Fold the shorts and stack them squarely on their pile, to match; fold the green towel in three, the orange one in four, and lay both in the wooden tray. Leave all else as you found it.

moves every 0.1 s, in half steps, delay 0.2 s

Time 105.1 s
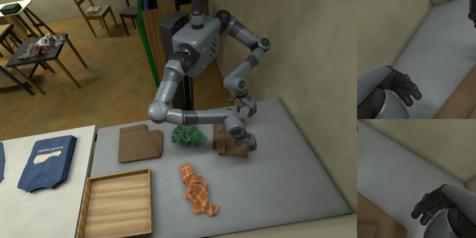C556 R571717348491600501599509487050t517514623i527580625m506580624r484580621e463654361 L580717400491600503408491538050t517486623i527420624m506420624r484420621e610662486

R520554505500496504500 L514558504501484505500
R515552502499498506500 L511554502501488505500
R511546502500498504500 L508548502501492505500
R505538503500498504500 L505540503500494504500
R503526502 L502530501501494503500
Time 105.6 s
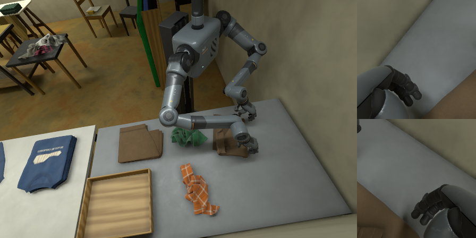C556 R577731350485599501599515492050t517514623i527580625m506580624r484580621e472665362 L584732400486599503403485521050t517486623i527420624m506420624r484420621e607668486

R502516501 L502518501
R502506501500500500500 L500506500
hold
hold
hold
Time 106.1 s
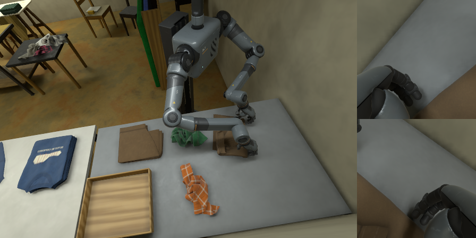C556 R578738350483598501598517493050t517514623i527580625m506580624r484580621e475668363 L584739401483599503403483517050t517486623i527420624m506420624r484420621e605671486

R503500499 L500500500
R505502499 L500502500
R510504499 L500504500
R513504498 L500506500
R512506500 L499510502
R507510500 L499512502
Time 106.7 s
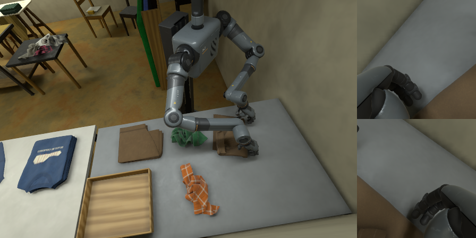C556 R579739350483598501598517493050t517514623i527580625m506580624r484580621e477669363 L584739401483599503403483517050t517486623i527420624m506420624r484420621e605672486

R503514499 L497512501
R503512499 L497512501
R500510500 L500510500
R500508500 L500506500
Le501494498
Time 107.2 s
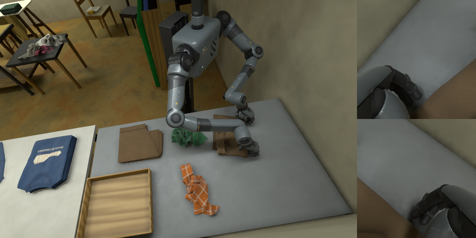C556 R581742349483598501598517493050t517514623i527580625m506580624r484580621e479670364 L584743401483599503403483518050t517486623i527420624m506420624r484420621e604673486

hold
L500500500
hold
hold
hold
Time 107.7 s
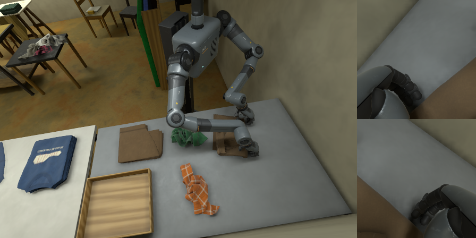C556 R581743349483598501598517493050t517514623i527580625m506580624r484580621e479671364 L584743401483599503403483517050t517486623i527420624m506420624r484420621e604672486

R500502500 L500502500
R499504502 L499504502
R499506502 L497506501
R497508501 L498506499
R498508499 L500506500
R498506499 L499506502
R497508501 L499506502
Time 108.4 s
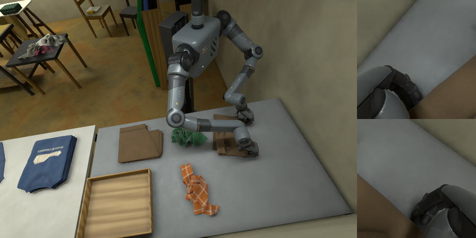C556 R581744350483598501598517493050t517514623i527580625m506580624r484580621e479671364 L584744401483599503403483518050t517486623i527420624m506420624r484420621e604673486

L500506500
L500506500
L500508500
Ri500501500
Li500499501
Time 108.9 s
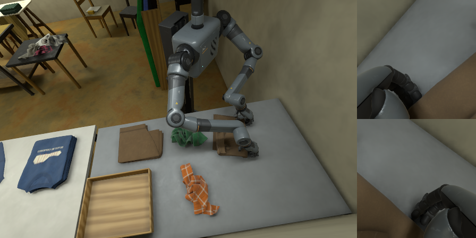C556 R581744350484599501598516493050t517514623i527579624m506580624r484580621e479671364 L583746401484599503403483518050t517486623i527421624m506420624r484420621e603673486

L498506499i500498501
R498510499i500501501 L498506499501500503500
hold
L500506500
R497510501i500502500
hold
Ri500503500 L500506500502500501500
R496510500501500498500 L500508500501500498500i500498500
R496512500500500493500 L498508499500500493500
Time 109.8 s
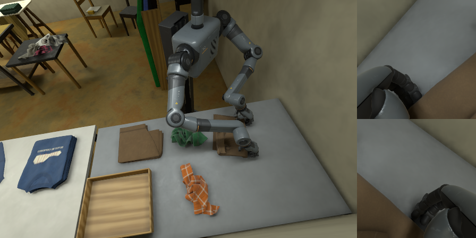C556 R581744350484599501598516493050t517513623i526579625m506580624r484580621e479672364 L583745401484599502403484518050t517487623i527421625m506420624r484420621e603674486

R496512500499500490500 L497508501499500490500
R496510500501500491500 L498506499500500493500i500497501
R497508501500500496500 L500506500500500496500
Ri500503500 Lt500500501
hold
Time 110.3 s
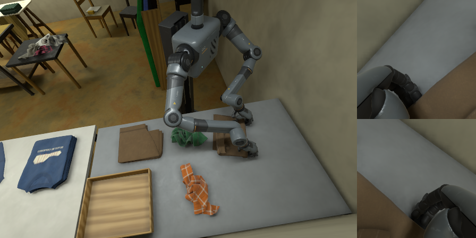C556 R580745350492600501599508493050t517514623i527580625m506580624r484580621e475672365 L583746401490600501402490518050t517487623i527420625m506420624r484420621e602674485

R498508499
hold
Ri500500501 Li500497500
Rt501499500
Rt501499501 Lt501501500
R498510499 Li500497499
Ri500500499
Rt501502500i500497499m500497500r500498500 Lt500498500i500502500m500502501r500502500
R496510500t500505499i500495499m500495500r500495500 L498504499t500495499i500504500m500504500r500505500
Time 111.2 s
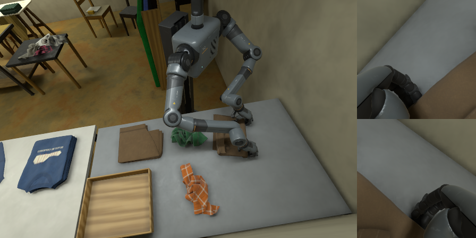C556 R580744350492600500599508493051t517514624i527581625m506580624r484580621e475672365 L583746401491600501402491518049t517486624i527420625m506420624r484420621e602674485

R495508501501500503500t500505500i500495500m500495500 L496504500502500501500i500505500m500505500
R493508500501500503500i500495500m500495500r500495500 L495506501501500503500t500495500i500505500m500505500r500505500
R493508500501500503500t500504500i500496500m500495500r500496500 L497504501501500503500t500496500i500504500m500505500r500504500
Rt500504500i500495500m500495500r500496500 L496506500501500503500t500496500i500504500m500505500r500504500
R495508501501500503500t500504500i500496500m500495500r500496500 L495506501502500504500t500496500i500504500m500505500r500504500
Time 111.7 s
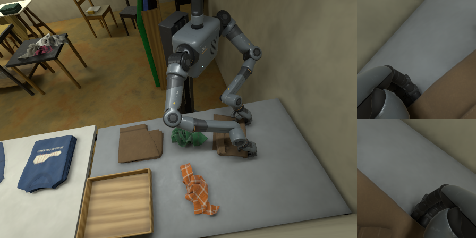C556 R580745350490600500599510493041t516517624i526575625m506575624r485575621e475672365 L582746401490600501402490518042t517483623i526423624m506425625r485425621e602674485

R493508500t501504500i500496500m500495500r500496500 L495506501502500504500t500496500i500504500m500505500r500504500
R491508499501500503500t501505500i500495500m500495500r500496500 L495506501502500504500t500496500i500504500m500505500r500504500
R493508500500500504500t501505500m500495500r500496500 L493506500501500505500t500496500i500504500m500505500r500504500
R493508500501500505500t500505500i500495500m500495500r500496500 L493506500501500505500t500495500i500504500m500505500r500504500
R493508500501500505500t500505500i500495500m500495500r500496500 L495506501501500505500t500496500i500504500m500506500r500504500
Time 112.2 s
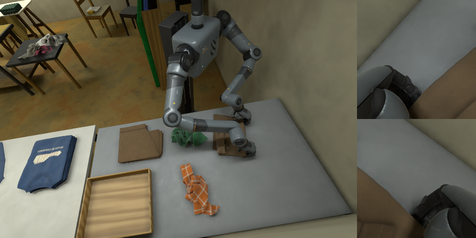C556 R579745350488599500599512493031t516521624i526570625m506568625r485569621e475671365 L581746401488599502402488518033t517479624i526428624m506432625r485431621e602675485

R493508500501500505500t501505500i500495500m500495500r500496500 L493506503503500507500t500495500i500504500m500506499r500504500
R491508499500500507500t501505500i499494500m500494500r500496500 L493506503502500508500t500495500i500504500m500507499r500504500
R491508499502502508500t501506500i499494500m500494500r500496500 L493506503503500511500t500495500i500504500m500506499r500504500
R491508499501502510500t500502499i499493499m500493499r500496500 L495508501504500512500t500494500i500504501m500506500r500504500
R494510499500500512500t500502499i499492499m500492499r500496500 L495508501503500511500t500494499i500504500m500506499r500504500
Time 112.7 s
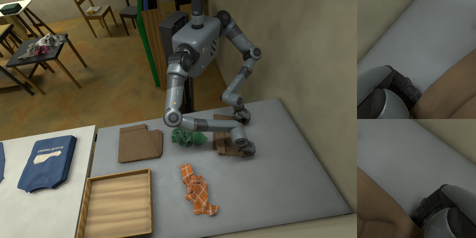C556 R577745350483599501598517493020t517526624i525564625m506561625r486562621e476671364 L580746401483599502403483517021t516474624i525433624m506439625r486438621e602675486

R494508499501500510500i499493499m500493499r500496500 L495506501502500508500t500493499i500505500m500507499r500504500
Ri499494500m500493499r500496500 Lt500493500i499505500m500507499r500504500
R496506500501500503500i499494500m500493499r500496500 L496506502502500504500i500505500m500507499r500504500
R496508500i499494499m500494499r500495500 Lt501499500i499505500m500502499r500504500
Rt501509499i500494498m500496498r501494500 Lt501499499i499506500r500504500
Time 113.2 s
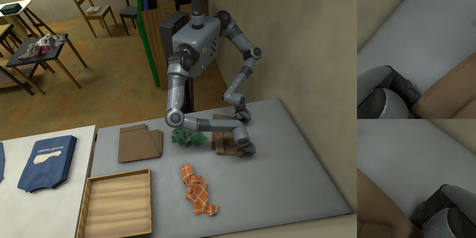C556 R576745350476597501597524493013t516525624i524555625m506553626r487556621e478670364 L579746401476597503404476517011t516469624i525439625m506445626r487444621e603675487

R497506498t502524494i499488495m500493496r501494500 L499506502i499507499r500505500
Rt504536487i499482491m500490494 Li499508499r500505500
Rt505538484i498479490m500488494 Li499508499
Lt501487497i500506497m500504498
Rt505536484i498479490m500487493 Lt502473492i499513494m500508497
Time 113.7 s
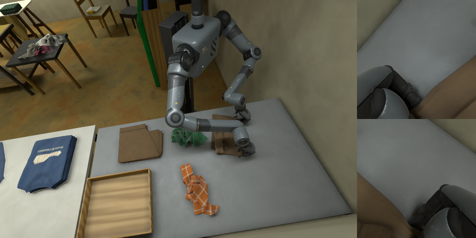C556 R576745350475597501597525493005t517529624i524550625m506550625r487550621e478670364 L579746401475597504405475517010t517472624i524444625m506446625r487450621e603675487

Rt505537483i498478489 Lt504462484i498519490m500511495
Rt505538483 Lt505462482i498522489m500511494
Lm500512493
hold
hold
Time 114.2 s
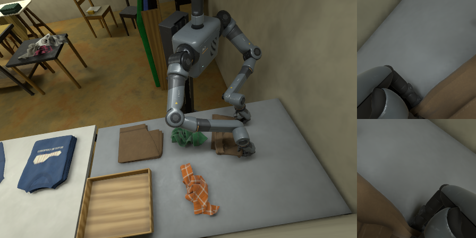C556 R576745350475597502597525493003t517530623i524549625m506550625r487549621e478670364 L578746401475597504405474517003t516466623i524446625m506447625r487452621e603675487

R498502499 L499500502t505464483m500513494
R498496499 L500496500501500498500i498523489
R498488499501500498500 L500488500500500496500
R498482499500500496500 L498478499
R498472499 L498470499499500495500
R500464500499500495500 L500466500500500493500m500514493
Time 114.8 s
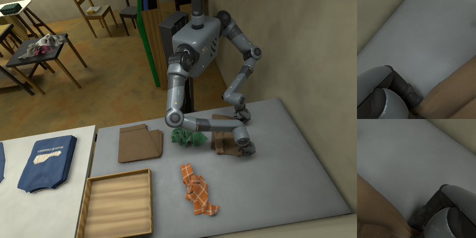C556 R576743350476597502597524493003t517530624i524550625m506550625r487549621e478670364 L578744401476597504404476517002t516465623i524446625m506447625r487452621e603675486

R499460502500500493500 L498462499500502493500
R497462501500500493500 L498462499499500495500
R497460501500500493500 L496460500499500495500
R497460501501500494500 L496460500500500493500e508484491
R497460501500500496500 L494462499500500493500
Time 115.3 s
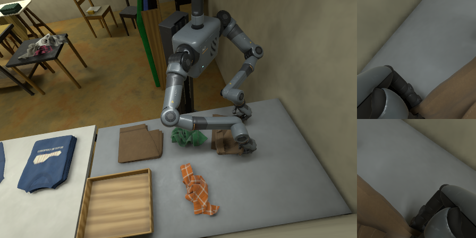C556 R575734350482598501598518493003t517530624i524550625m506549625r487549621e473666362 L578734401482598503403482517002t516465623i524446625m506447626r487453621e604673485

R495462501499500495500 L493462500500500493500
R495462501500500493500 L493462500499502495500
R495462501500500493500 L492462502499502495500
R493460500500500493500 L492462502500500493500
R491460499500500493500 L492462502500500493500
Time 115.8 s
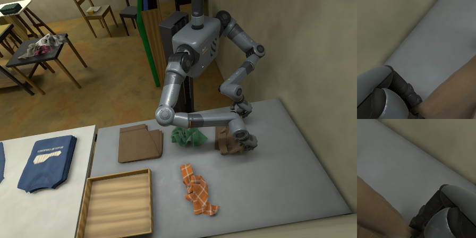C556 R574723350488599501599512493003t517530624i524550625m506549625r487549621e468660361 L577724401488599502402488518002t516465623i524446625m506447626r487453621e605669483

R490464501500500496500 L493466500499500495500i498524489e504482490
R492470502500500496500 L493470500499500495500e506476487
R496476500 L495476501e507474488
R496484500499500497500i498477488 L495484501499500497500t506464483e506478490
R498490499 L497490501e504484493
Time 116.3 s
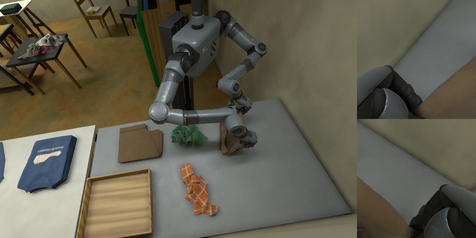C556 R572714351493600501600507493003t517530624i524550625m506550625r487549621e463654361 L575715401494600501402494518002t516465623i524446626m506447626r487453621e606665480

R499496502 L499496502
Lt506463482
hold
R500500500
hold
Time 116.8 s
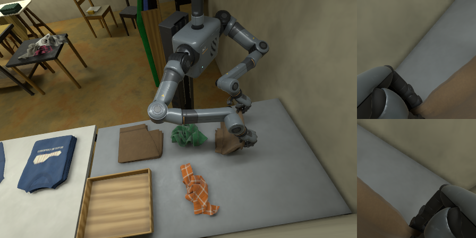C556 R572712351494600500600506493003t517530624i524550625m506550625r487549621e461652361 L574713402495600501402495518002t516465623i524446626m506447626r487453621e607662479

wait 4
R500496500 L500496500
R500488500e500486500 L500488500e500488500
R500476500e500474500 L499478502e500476500
R499466502e500464500 L499468502e500466500
R499458502e500460500 L499458502e500462500
R500448500e498454499 L502448501e500456500
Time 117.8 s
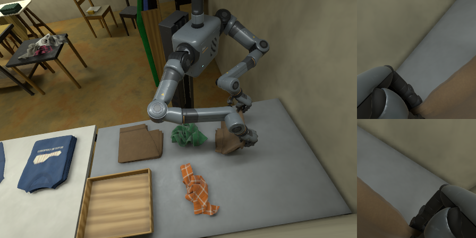C556 R572710350494600500600506493003t517530624i524550625m506550625r487549621e462649361 L574711401495600501402495518002t516465623i524446626m506447626r487453621e607659479

R500446500e498452499 L500446500e500454500
R500450500e498452499 L500450500e501454498
R500458500e500458500 L499458502e500458500
R500460500e500460500 L499460502e500460500
R499462502e500462500 L500462500e500460500
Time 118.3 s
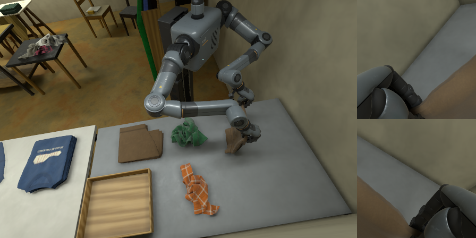C556 R572696350494600500600506493003t517530624i524550625m506550625r487549621e461637361 L574698401495600501402495518002t516465623i524446626m506447626r487453621e607648479

R499460502e500460500 L500460500e500460500
R500456500e500458500 L499456502e500460500
R500458500e500460500 L499458502e500460500
R502460501e500462500 L499460502e500460500
R502460501e500460500 L500460500e500460500
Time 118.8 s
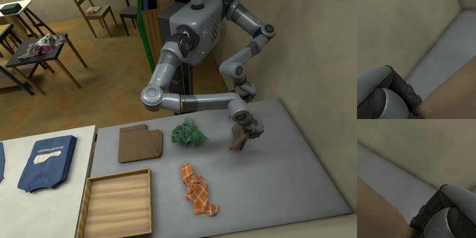C556 R572687351494600500600506493003t517530624i524550625m506550625r487549621e461626361 L574688401495600501402495518002t516465623i524446626m506447626r487453621e607637479

R500460500e500460500 L500460500e500460500
R497460501e497460501 L500460500e500460500
R499460502e500460500 L499460502e500460500
R500460500e500460500 L499460502e500460500
R500460500e500460500 L501460503e500460500
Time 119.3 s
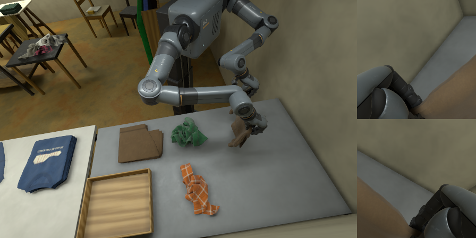C556 R572675350494600500600506493003t517530624i524550625m506550625r487549621e461615361 L574676401495600501402495518002t516465623i524446626m506447626r487453621e607626479

R499464502e500462500 L502464501e500462500
R499474502e502468501 L500474500e499466502
R500486500 L499486502e497482501
R500494500 Le500494500
hold
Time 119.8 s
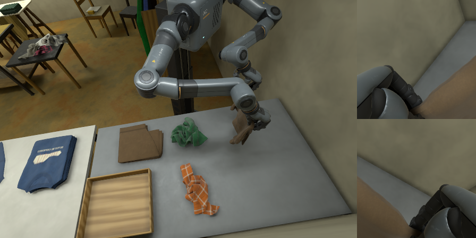C556 R572665351494600500600506493003t517530624i524550625m506550625r487549621e461605361 L574666401495600501402495518002t516465623i524446626m506447626r487453621e607615479

hold
hold
hold
hold
hold
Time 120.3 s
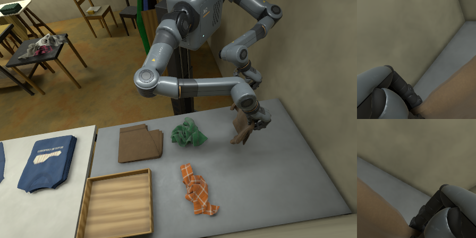C556 R572665350494600500600506493003t517530624i524550625m506550625r487549621e461604361 L574666401495600501402495518002t516465623i524446626m506447626r487453621e607615479

hold
B496500503
B486500511
B472499522
R495494509 B459499533
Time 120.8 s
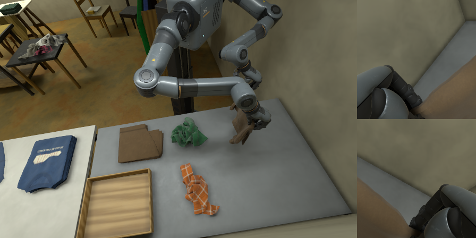C556 R572665351494600500600506493003t517530624i524550625m506550625r487549621e461604361 L574666402495600501402495518002t516465623i524446626m506447626r487453621e606614480

L490492513 B448498540
B442498543
B441498544
R498498499 B445498542
B452498537
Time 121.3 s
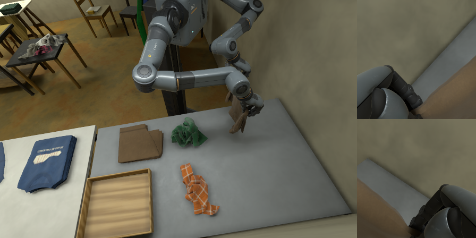C556 R568665373494600500600506506003t517530624i524550625m506550625r487549621e457605369 L564666424495600501400495505002t516465623i524446626m506447626r487452621e586614504

B462499529
B475499517
R502502497
R505502496 L507502497 B499500496
B501500488
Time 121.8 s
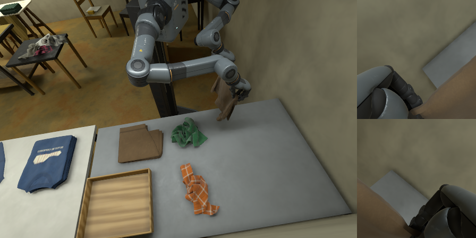C556 R560664394495600499598505518003t517531624i524550625m506550625r487548621e451605376 L550665444495600500400495493002t515465623i524446626m506447626r487452621e563614527

B500500481
B500500474
R490494501 L490494501 B500500466
B500500459
B500500453
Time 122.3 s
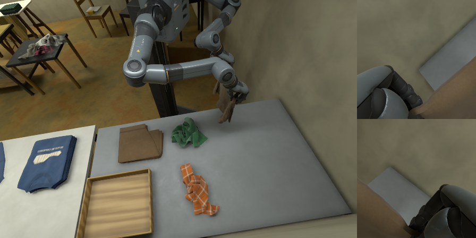C556 R556665388494600499599506513003t517531624i524550625m506550625r487548621e445604377 L548666439494600500400494497002t515465623i524446626m506447626r487452621e563614522

R501502498 B500500448
B500500442
B500500437
R495496501 L495498501 B500500432
R495496501 B500500428
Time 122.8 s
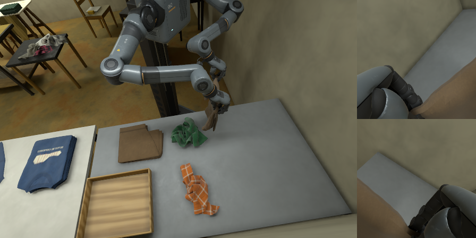C556 R532665373494600500600506495003t516531623i524550625m506550625r487549621e421604382 L534666424495600501401495516002t516465623i524446626m506447626r487452621e564614502

B500500424
R500500500500502500500 B500500421
B500500418
R499498502 B500500417
B500500416
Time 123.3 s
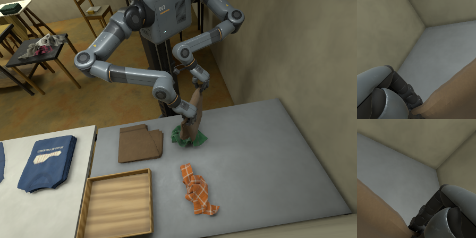C556 R493665358495600502594506467003t516531623i524549625m506550625r487549621e389604397 L508666407495600502409495542002t516465623i524446626m506447626r487452621e559615474

B500500415
B500500416
B500500417
B500500420
B500500422
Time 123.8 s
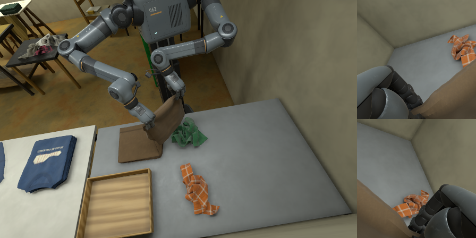C556 R445665356496600504579506439003t516531623i524549625m506550625r487549621e359604425 L475666397496600504427495568002t517465623i524446626m506447626r487452621e545615444

B500500426
B500500429
R502498501 B500500434
B500500439
B500500444
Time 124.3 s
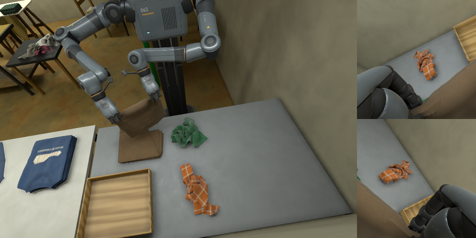C556 R403665366497600505559506419002t516531623i524549625m506550625r487549621e340604457 L444666397498600505450495586002t517465623i524446626m506447626r487453621e524615423

B500500450
R503498499 B500500457
B500500464
L504498500 B500500471
R503498499 Li498525488 B500500478
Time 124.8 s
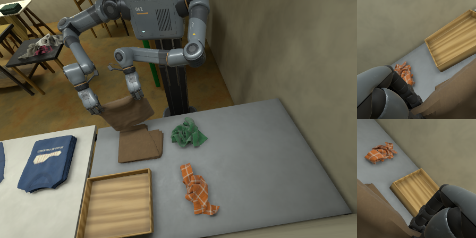C556 R378665380498600505542506409002t515531623i524549625m506550625r487549621e333604483 L424666402499600505467495594002t517465623i524446626m506447626r487453621e506615412

B500500485
R504498498500498500500 L504500498 B500500492
hold
hold
R502500501
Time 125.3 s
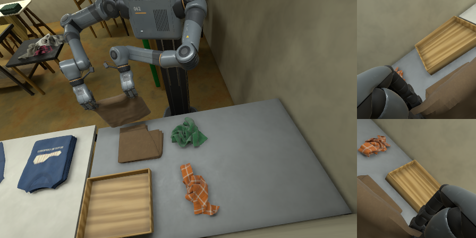C556 R367665388498600505534505406002t515531623i524549625m506550625r487549621e332604492 L415666406499600505476495597002t517465623i524446626m506447626r487453621e499615408

hold
hold
hold
hold
hold
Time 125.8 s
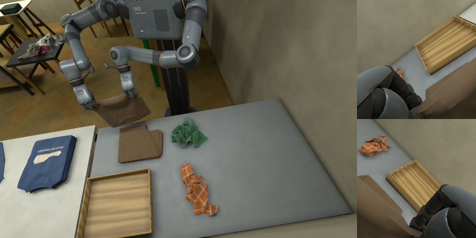C556 R367665388498600505535506406002t515531623i524549625m506550625r487549621e332604492 L415666406499600505476495597002t517465623i524446626m506447626r487453621e499615408

R503498502 L504498500e502492497
R507498507500502500500 L508498502500502500500e507484493
R512498512500504500500 L513498506500504500500e511482490
R515498514500506500500 L516498508500506500500e516480489
R517498518500506500500 L521496508500506500500e521478489
R521496520500506500500 L524496507500508500500e525478490
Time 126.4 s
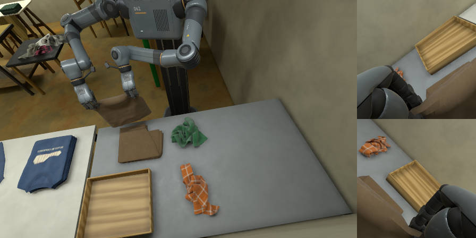C556 R369665389498600505533505406002t515531623i524549625m506550625r487549621e332604493 L416666406499600505477495597002t517465623i524446626m506447626r487453621e500612407

R522498521500508500500 L526496507500508500500e525478490
R522498518500508500500 L527498509500508500500e524480491
R522496518500508500500 L525498508502508501500e525484494
R522496518500508500500 L524498507502506501500e528490496
R519498519500506500500 L524498507500506500500
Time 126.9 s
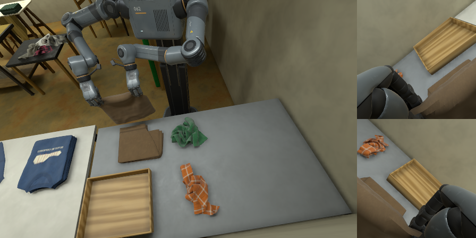C556 R374665394499600505527505404002t515531623i524549625m506550625r487549621e332604496 L423665408499600505483495599002t517465623i524446626m506447626r487453621e506606404

R517498515500504500500 L519498507500506500500
R512498512500504500500 L514498504500504500500
R507500507 L511498502501502498500
R504500505 L503498502501502498500
hold
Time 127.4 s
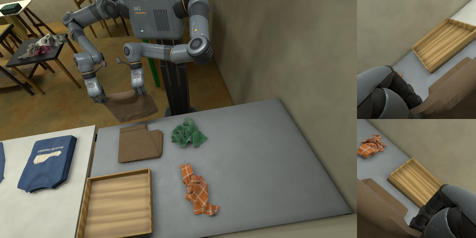C556 R379664398499600505522505403002t515531623i524549625m506550625r487549621e332605499 L428665410499600505489495599002t517465623i524446626m506447626r487453621e512605404

R500498500 L500500500
hold
hold
R500500500
R500508500e500512500 L502508501e500508500
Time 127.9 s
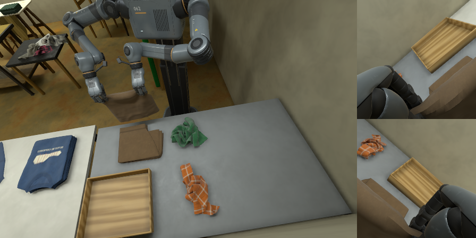C556 R379664398499600505522505402002t515531623i524549625m506550625r487549621e332605499 L429665410500600506489494599002t517465623i524446626m506447626r487453621e513605404

R500524500e500526500 L500524500e500524500
R500540500e500540500 L500540500e500536500
R500550500499502502500e502546501 L500550500e500544500
R500546500e500544500 L500546500e500544500
R500542500500500500500e500544500 L502544501e500544500
